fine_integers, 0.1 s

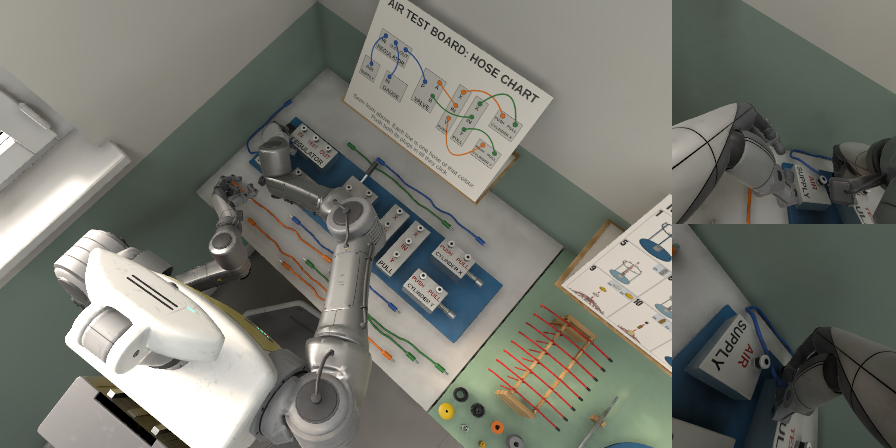R 599 298 779, 44 -15 -88, 32 95 0, 0, tips 18 39 122, 19 61 122, 7 47 74, -11 44 65. L 418 302 846, 88 2 -48, 2 -100 0, 11, tips 17 -31 122, 18 -71 124, 7 -47 80, -11 -44 71. Base. Camera 182 -265 2036, 22 23 -95, 56 -83 -7
59917,29842,77896,4375,26226,-1091,0,1781,3897,12167,1928,6128,12209,702,4685,7373,-1076,4363,6544,41841,30229,84556,-26966,-221,-15909,1110,1652,-3144,12232,1804,-7069,12383,680,-4679,8023,-1075,-4368,7094,0,0,0

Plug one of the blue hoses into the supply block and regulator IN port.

59914,29829,77893,4364,26226,-1090,0,2071,6549,10788,2477,3796,10719,702,4685,7073,-1078,4474,6329,41840,30232,84551,-26967,-222,-15910,1118,1624,-3074,12236,1799,-7036,12379,656,-4667,8062,-1080,-4397,7060,-1,-6,-3
